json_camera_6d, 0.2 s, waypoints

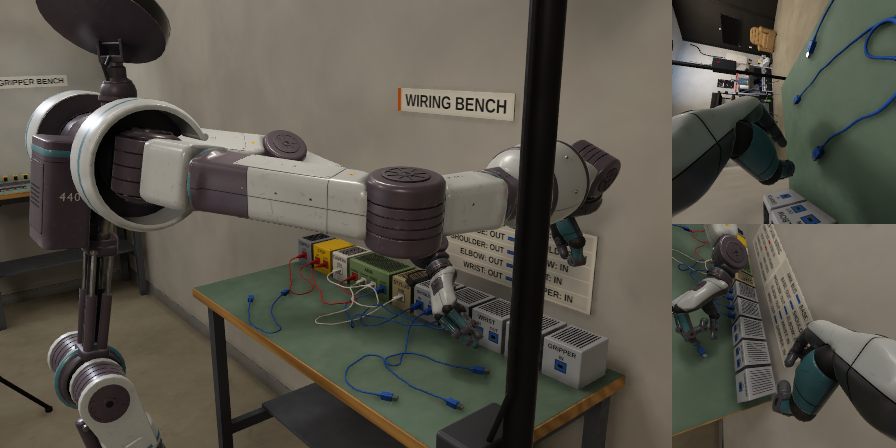R 496 80 1302, 22 94 25, 4 -27 96, 14, tips 24 34 133, 26 83 136, 9 55 93. L 324 265 1446, 67 74 -9, 37 -23 90, 14, tips 21 -34 153, 23 -82 154, 8 -54 93. Base. Camera 739, -2 -96 -27
{"right": {"position": [0.496, 0.080, 1.302], "rotation": [-0.976, 0.197, 0.095, 0.039, -0.268, 0.963], "gripper": 0.014, "thumb": [0.024, 0.034, 0.133], "index": [0.026, 0.083, 0.136], "middle": [0.009, 0.055, 0.093]}, "left": {"position": [0.324, 0.265, 1.446], "rotation": [-0.646, 0.633, 0.426, 0.369, -0.229, 0.901], "gripper": 0.014, "thumb": [0.021, -0.034, 0.153], "index": [0.023, -0.082, 0.154], "middle": [0.008, -0.054, 0.093]}, "base": [0.000, 0.000, 0.000]}

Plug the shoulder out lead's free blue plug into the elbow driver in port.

{"right": {"position": [0.496, 0.079, 1.303], "rotation": [-0.976, 0.198, 0.095, 0.039, -0.268, 0.963], "gripper": 0.014, "thumb": [0.024, 0.033, 0.133], "index": [0.025, 0.082, 0.135], "middle": [0.009, 0.055, 0.093]}, "left": {"position": [0.325, 0.265, 1.449], "rotation": [-0.637, 0.616, 0.463, 0.417, -0.230, 0.879], "gripper": 0.014, "thumb": [0.021, -0.034, 0.153], "index": [0.023, -0.083, 0.154], "middle": [0.008, -0.054, 0.093]}, "base": [0.000, 0.000, 0.000]}
